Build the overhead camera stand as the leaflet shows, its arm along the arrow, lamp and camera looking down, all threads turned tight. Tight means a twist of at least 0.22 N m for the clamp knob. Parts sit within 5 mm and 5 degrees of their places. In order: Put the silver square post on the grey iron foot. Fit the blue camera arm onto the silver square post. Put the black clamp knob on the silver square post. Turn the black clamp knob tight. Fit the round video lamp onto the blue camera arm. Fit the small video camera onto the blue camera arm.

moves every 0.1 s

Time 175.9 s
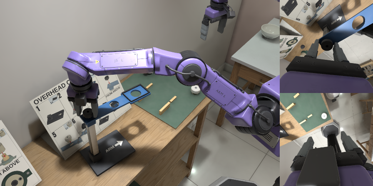C544 R581665510500600500583500555094e660614483 L454683408500600500600500500048e538630409

L500500500500454500500
L500500500500475500500
hold
L501499500500499500460
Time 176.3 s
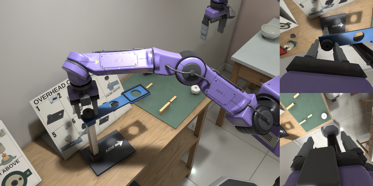C544 R581665510500600500583500555094e660614483 L453683409500600500595500532046e537631410

L501499500500500500460
L501500500500501500464
hold
L500500500500504500500e500502503
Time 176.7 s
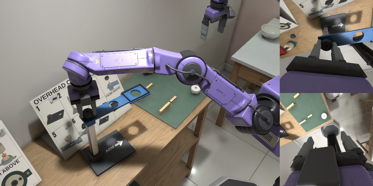C544 R581665510500600500584500555094e660614483 L454683409500600500595500531036e538630410

L500500500500523500500
L500500500500545500500
L500500500500562500500
L500500500500569500500
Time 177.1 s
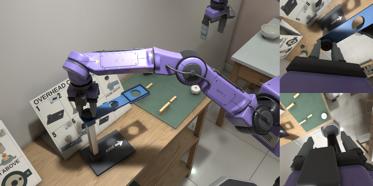C544 R581665510500600500584500555094e660614483 L454683409500600499598500481036e538630409

L500500500500570500500
L499500500501571500500
L500500500501571500500e500498492
L500500500501571500500
